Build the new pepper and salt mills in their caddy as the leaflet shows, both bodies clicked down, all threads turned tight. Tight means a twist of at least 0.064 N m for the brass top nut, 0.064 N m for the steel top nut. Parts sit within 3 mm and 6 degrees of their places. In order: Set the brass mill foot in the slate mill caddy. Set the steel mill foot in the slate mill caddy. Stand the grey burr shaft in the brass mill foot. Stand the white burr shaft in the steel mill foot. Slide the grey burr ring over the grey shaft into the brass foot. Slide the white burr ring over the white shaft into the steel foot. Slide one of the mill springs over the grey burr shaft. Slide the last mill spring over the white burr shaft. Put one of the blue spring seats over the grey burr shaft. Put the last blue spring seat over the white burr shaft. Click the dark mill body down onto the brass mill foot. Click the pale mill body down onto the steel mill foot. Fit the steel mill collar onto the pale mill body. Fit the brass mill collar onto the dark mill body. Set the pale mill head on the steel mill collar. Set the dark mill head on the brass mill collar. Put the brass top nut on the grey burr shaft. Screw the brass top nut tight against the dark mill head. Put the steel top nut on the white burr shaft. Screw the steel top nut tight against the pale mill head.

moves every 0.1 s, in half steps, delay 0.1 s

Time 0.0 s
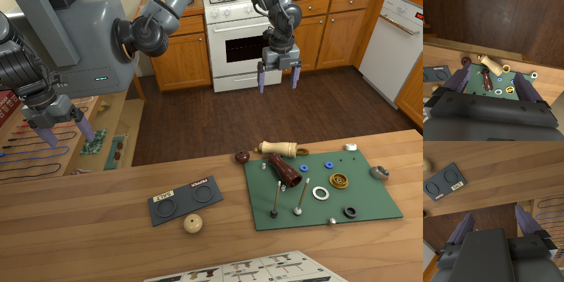C545 R393602365500600500400500492094e324499379 L542609414500600500600500507094e503516475

hold
R500496500 L500496500
R500488500e500488500 L500488500e500488500
R500478500e501476498 L500478500e500476500
R500468500e501466498 L500468500e500466500
R500458500e499460502 L500458500e500460500
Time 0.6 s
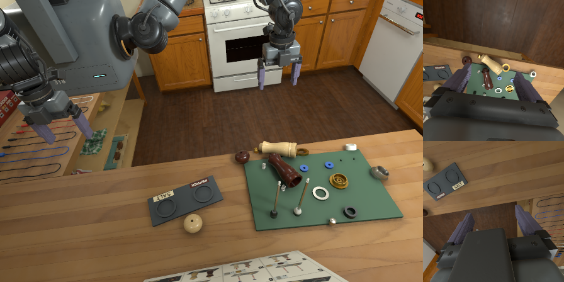C545 R393598365500600500400500492094e324496379 L542605414500600500600500507094e503514475

R500448500e496456505 L500448500e497456500
R500450500e496456505 L500450500e497456500
R500458500e499458502 L500458500e500458500
R500462500e501460498 L500462500e501460498
R500460500e501460498 L500460500e500460500
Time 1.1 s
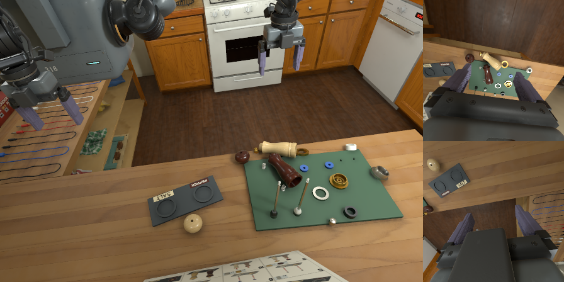C545 R393585365500600500400500492094e323484380 L542592414500600500600500507094e503502475

R500458500e500460500 L500458500e500460500
R500462500e500460500 L500462500e500460500
R500462500e500460500 L500462500e500460500
R500460500e500460500 L500460500e500460500
R500462500e501462498 L500462500e500462500
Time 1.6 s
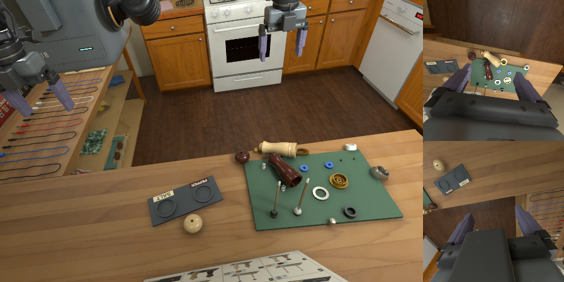C545 R393574365500600500400500492094e323473380 L542581414500600500600500507094e503491475

R500462500e501462498 L500462500e500462500
R500460500e500460500 L500460500e500460500
R500460500e501460498 L500462500e500460500
R500460500e501460498 L500462500e500460500
R500460500e500460500 L500460500e500460500
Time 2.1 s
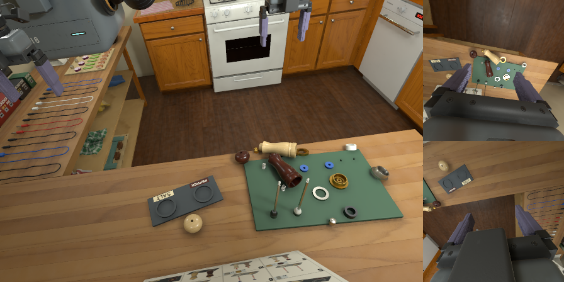C545 R393563365500600500400500492094e323462380 L542570414500600500600500507094e503480475

R500460500e502460501 L500460500e500460500
R500468500e503462497 L500466500e503462500
R500478500e505470494 L500478500e506470499
R500490500e504484495 L500490500
hold
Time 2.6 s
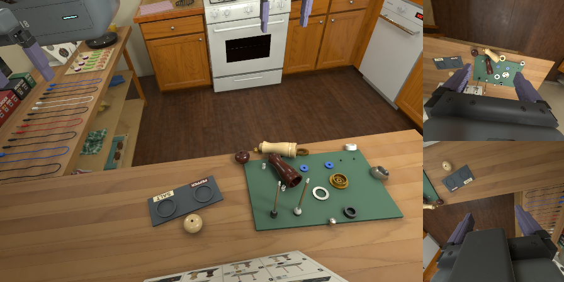C545 R393555365500600500400500492094e324451379 L542561414500600500600500507094e503469475

hold
hold
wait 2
B499502499
B495508496
B490516491
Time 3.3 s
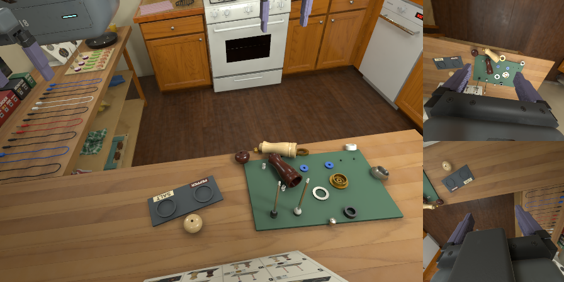C545 R393555365500600500400500493094e324451379 L542561414500600500600500507094e504469475

B486524487
B482531484
B479537480
B476543477
B473548474
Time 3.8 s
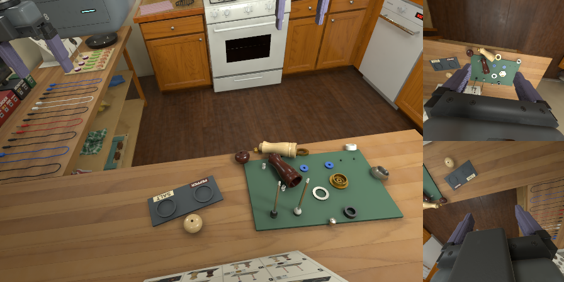C545 R403555374500600500400500498094e334451391 L554561415500600500600500502094e519469478

B471552472
B469556471
B467558469
B467560468
B467560468
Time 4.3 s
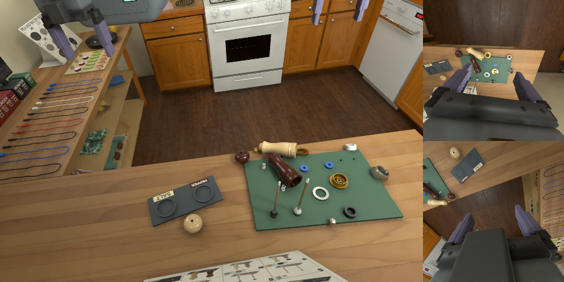C545 R426555392500600500401500510094e363451420 L581561414500600500599500490094e558469480

B467559469
B468557470
B470555471
B471551472
B473547474
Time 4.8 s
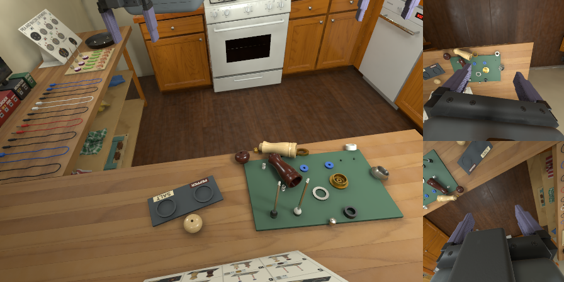C545 R448555405500600500402500521094e386451437 L605561410500600500598500479094e585469479

B476542478
B480536481
B484529484
B487522488
B491515492
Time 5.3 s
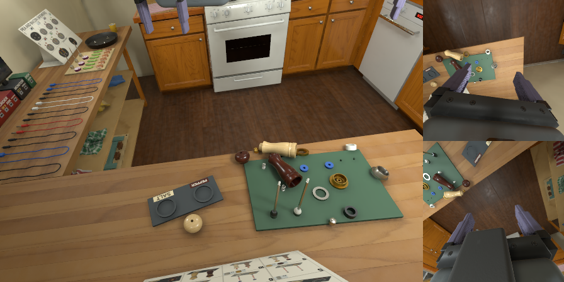C545 R467555413500600500404500529094e408451452 L624561405500600500596500471094e611469476

B496507496
hold
hold
hold
hold
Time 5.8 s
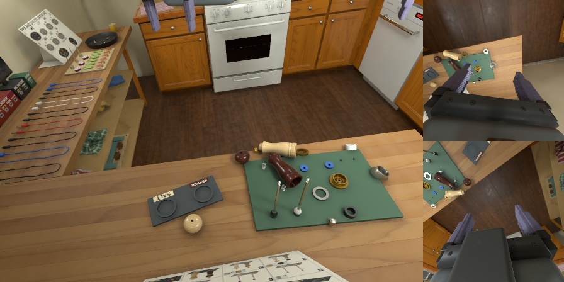C545 R469555414500600500405500530094e410451453 L626561405500600500595500470094e613469475

R497506497502506494484 L492500491497512500463
R492514494506512487500 L484500482494526501500
R485520490509518479500 L476504473492540501500
R483526486513524474500 L469506465490552500500e518526497
R480532484521532468500 L461510456486566499500e523532498
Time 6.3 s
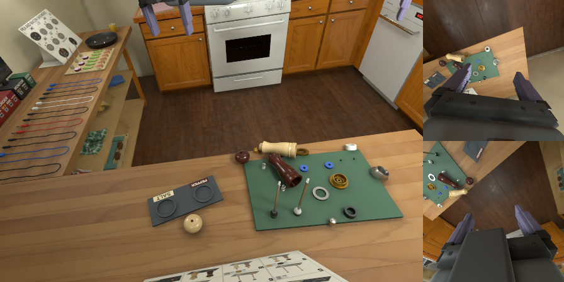C545 R468557413509599504408507538094e402455451 L623561401499600496588499453094e613469475

R477536481526540462500 L456516449483576499500e516522493
R472538480529544461500 L455522448481578498500
R472536477533546462500 L456528449479576494500
R472536477540546463500 L458532450478574492500
R472536477543546466500 L458538453476572491500
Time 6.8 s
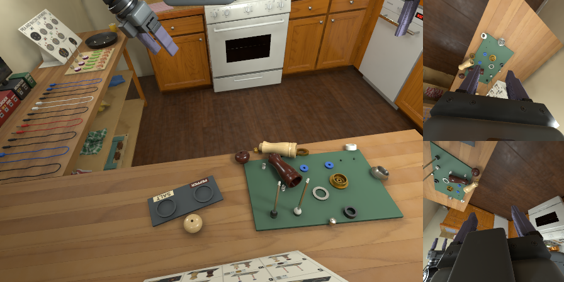C545 R461567408546587517435521573078e376477448 L611567388495598482537485408057e618476472

R472534477546548465500 L461544456475570490500
R472532477550548466500 L463550460474568487500
R470534476554546469500 L466556460474564484500e510516472
R470534473556546468500 L467560461474562484500e509518466
R469532472561546469500 L469566465474558481500
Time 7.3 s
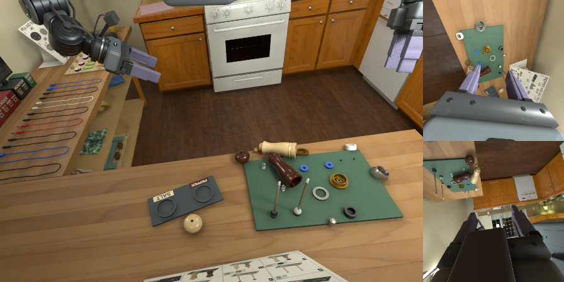C545 R453576401580557522478494597078e360505451 L600580375488593465471463412057e621482466

R467532474565544470500 L471574466472556480500
R467532471565542470500 L472580467472554477500
R467532471568542470500 L475584470472552475500
R465532470571540470500 L477590471473548473500
R464534468572538468500 L479596475473546473500
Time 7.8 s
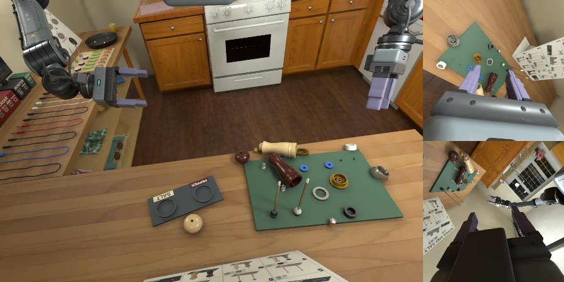C545 R443586392598517505508433573078e354538463 L591603365483584449421457456057e626496451

R465536467573538467500 L480604476473542470500
R462538467575536468500 L484610479475540467500
R461538466576534466500 L485616480476538466500
R461536466576534463500 L489618481476536466500
R461540466576534463500 L492610488481530469500
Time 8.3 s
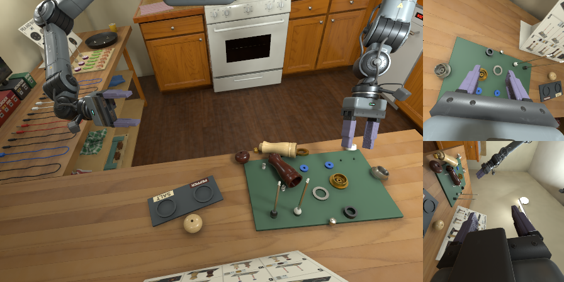C545 R433595384597494477498401516078e357557473 L587629359483576438403476496057e626515439

R459540465576534463500 L493594492484522475500
R459540465573534461500 L496570492488516480500
R460544467572534458500 L498550496493510484500
R460546467572534458500e520534539 L501526498
R458544466571536457500 L500508500
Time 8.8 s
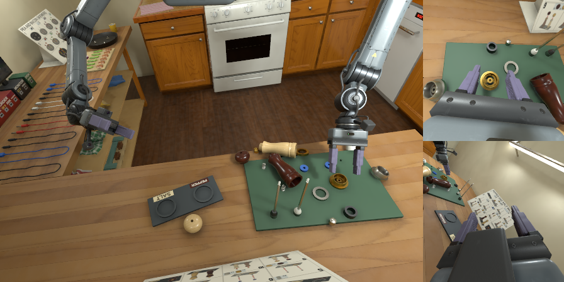C545 R422606375580490441458421456078e363572487 L585652356487571431402499518057e621537431

R458544466568538457500 L500500500500500500500
R458548469565538458500 L500500500
R462542474556534463500
R469534480545528470500
R476526486533522478500
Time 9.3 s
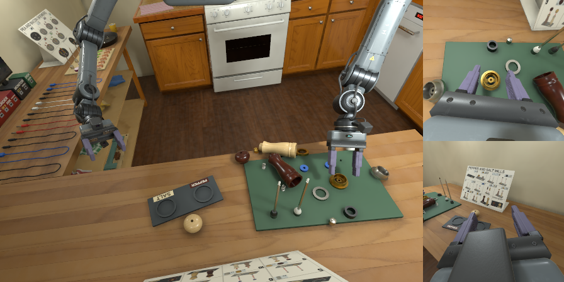C545 R410619366554508416419480445078e368579495 L585653357487571431402500518057e621538431

R483518489523518485500
R492508494511510493500
hold
R500500500500500500500
hold
L501504498
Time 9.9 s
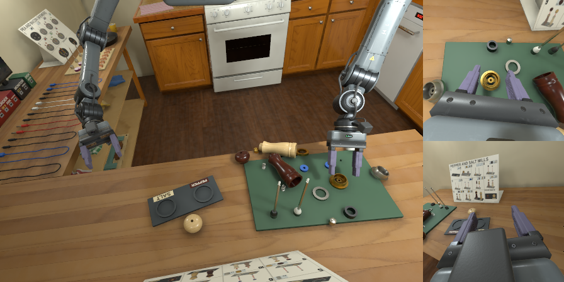C545 R406623364545517412411500455078e370581496 L585653356487571431402500518057e621538431

L501518498
L501534498
L500538500
L500532500
L502518501
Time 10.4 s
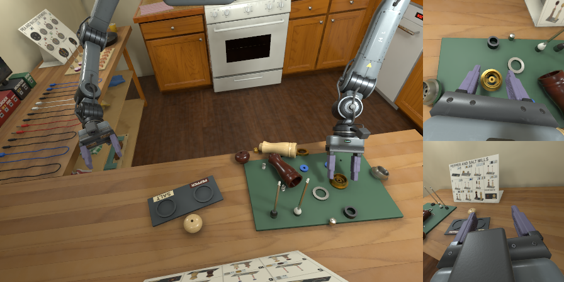C545 R406623364545517412411500455078e370581496 L585659356487571431402500518057e619543430

hold
hold
L500500500500502500460
L500500500500502500460
L500500500500500500460
